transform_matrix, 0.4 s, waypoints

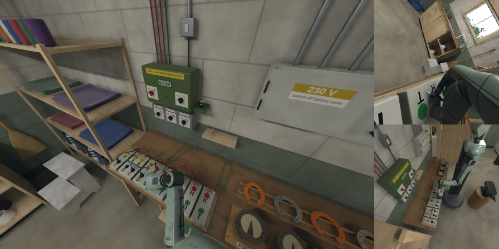R 416 -323 62, 24 -35 -90, 86 51 3, 0, tips 22 41 128, 25 66 130, 8 52 87, -13 48 77. Base. Head -62 38. Camera 71 -76 839, 37 -70 -62, -88 -47 0
matrix: -0.450 0.859 0.244 0.416 0.783 0.511 -0.354 -0.323 -0.429 0.032 -0.903 0.062; gripper: 0.000; thumb: 0.022 0.041 0.128; index: 0.025 0.066 0.130; middle: 0.008 0.052 0.087; ring: -0.013 0.048 0.077
base: 0.000 0.000 0.000
head: -1.083 0.664

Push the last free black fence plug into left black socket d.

matrix: -0.450 0.859 0.244 0.416 0.783 0.511 -0.354 -0.323 -0.429 0.032 -0.903 0.067; thumb: 0.026 0.067 0.112; index: 0.031 0.042 0.113; middle: 0.008 0.052 0.081; ring: -0.013 0.049 0.072
